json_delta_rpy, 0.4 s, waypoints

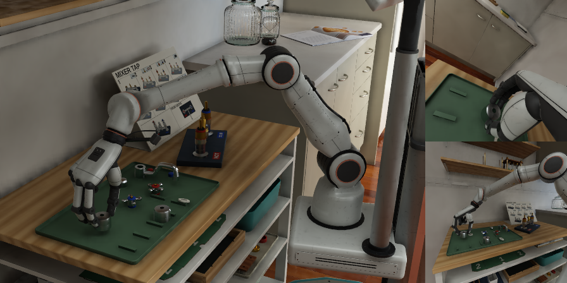R 667 343 58, 0 0 -100, 44 90 0, 38, tips 21 35 176, 34 95 178, 9 93 178, -14 58 82, -30 58 75. Base. Camera 106 1601 857, 19 -90 -40, -98 -21 1

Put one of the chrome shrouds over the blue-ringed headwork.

{"arm": {"position": {"x": -2.2, "y": -13.7, "z": 18.3}, "grip": 0.17, "thumb": {"thumb_x": 1.0, "thumb_y": 13.1, "thumb_z": -2.1}, "index": {"index_x": -0.7, "index_y": -7.9, "index_z": -2.1}, "middle": {"middle_x": -0.1, "middle_y": -4.6, "middle_z": -1.7}, "ring": {"ring_x": -0.9, "ring_y": 2.3, "ring_z": -3.0}, "little": {"little_x": 0.1, "little_y": 0.7, "little_z": -2.1}}, "base": {"forward": 0.0, "left": -0.6, "turn_left": 0.0}}
